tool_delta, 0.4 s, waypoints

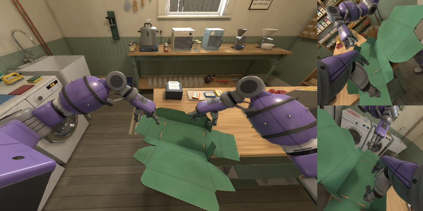R 192 383 300, -1 100 -6, -95 1 32, 28, tips 16 17 108, 16 76 108, 6 43 73, -10 40 65. L -53 387 315, 0 100 -1, -99 0 15, 60, tips 15 4 124, 15 -98 126, 6 -44 74, -10 -40 66. Base. Head 20 42. Camera 1378, 0 67 74, 100 0 0

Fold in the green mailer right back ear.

R490519591501508501502t500499499i500502499m500500501r500500501 L557578537502479488500t501499500i500500500m500500500r500500500 B500500500 E500500
